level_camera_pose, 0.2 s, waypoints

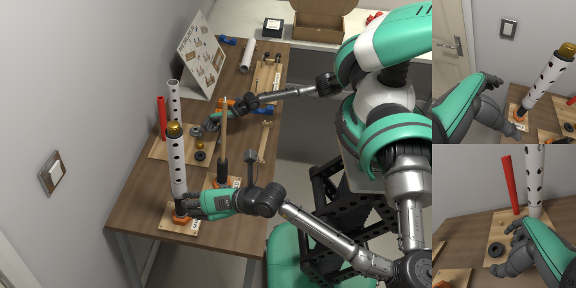R -10 1020 1071, -34 64 -69, -89 2 46, 49, tips 15 3 124, 15 90 125, 6 43 74, -10 41 66, -22 39 59. L -12 771 598, -19 70 69, 96 -1 27, 96, tips 15 12 123, 21 -106 124, 4 -106 125, -13 -107 122, -28 -104 102. Base. Camera 1114, 1 70 71, 100 -1 0
R497755518466564431411502546049t500500500i500500500m500500500r500500500l500500500 L497693399481570569596499527096t500500500i500500500m500500500r500500500l500500500 B500500500

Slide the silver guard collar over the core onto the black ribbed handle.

R492758534463574443416501555049t500501500i500499500
